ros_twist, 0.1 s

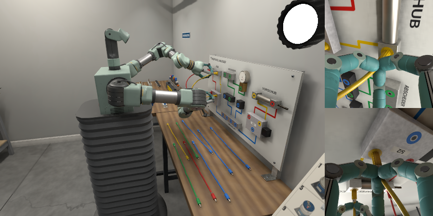R 624 74 226, 91 33 24, -33 94 -2, 0, tips 0 -8 134, 8 3 132, -8 3 131. L 626 89 374, 92 -2 -40, 36 48 80, 1, tips 0 7 133, 8 -4 130, -8 -4 131. Base. Camera 87 -1056 610, 16 92 -35, 98 -18 -4

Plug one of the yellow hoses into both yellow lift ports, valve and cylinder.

right_twist: {linear: {x: -0.023, y: 0.002, z: -0.001}, angular: {x: 0.00, y: 0.00, z: 0.00}}
right_gripper: {position: 0.022}
right_thumb: {thumb_x: 0.000, thumb_y: 0.000, thumb_z: 0.000}
right_index: {index_x: 0.000, index_y: 0.000, index_z: 0.000}
right_middle: {middle_x: 0.000, middle_y: 0.000, middle_z: 0.000}
left_twist: {linear: {x: -0.019, y: 0.000, z: -0.008}, angular: {x: 0.00, y: 0.00, z: 0.00}}
left_gripper: {position: 0.020}
left_thumb: {thumb_x: 0.000, thumb_y: 0.000, thumb_z: 0.000}
left_index: {index_x: 0.000, index_y: 0.000, index_z: 0.000}
left_middle: {middle_x: 0.000, middle_y: 0.000, middle_z: 0.000}
cmd_vel: {linear: {x: 0.004, y: 0.000}, angular: {z: 0.00}}
